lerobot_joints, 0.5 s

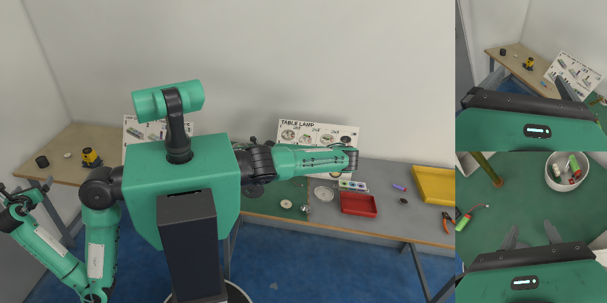R joints 32 73 -62 115 -123 36 12, 525 -343 911, 49 33 -80, 57 -82 1, 56. L joints -18 11 81 138 -97 78 -19, 293 561 1175, 98 5 -21, 9 -98 19, 110. Torso joints 751. Base. Camera -617 -19 1945, 77 -14 -62, -19 -98 -2
{"right_j1.pos": 32.2, "right_j2.pos": 73.5, "right_j3.pos": -61.6, "right_j4.pos": 114.6, "right_j5.pos": -123.5, "right_j6.pos": 35.5, "right_j7.pos": 11.6, "right_grip.pos": 51, "left_j1.pos": -17.6, "left_j2.pos": 11.3, "left_j3.pos": 80.9, "left_j4.pos": 138.0, "left_j5.pos": -96.6, "left_j6.pos": 77.6, "left_j7.pos": -18.7, "left_grip.pos": 100, "t1.pos": 750.5, "forward.pos": 0.0, "left.pos": 0.0, "turn_left.pos": 0.0}

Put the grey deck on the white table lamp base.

{"right_j1.pos": 18.0, "right_j2.pos": 83.6, "right_j3.pos": -60.8, "right_j4.pos": 128.1, "right_j5.pos": -147.4, "right_j6.pos": 33.1, "right_j7.pos": 38.4, "right_grip.pos": 51, "left_j1.pos": -17.6, "left_j2.pos": 11.4, "left_j3.pos": 80.7, "left_j4.pos": 138.0, "left_j5.pos": -96.8, "left_j6.pos": 77.6, "left_j7.pos": -18.6, "left_grip.pos": 100, "t1.pos": 750.5, "forward.pos": 0.0, "left.pos": 0.0, "turn_left.pos": 0.0}
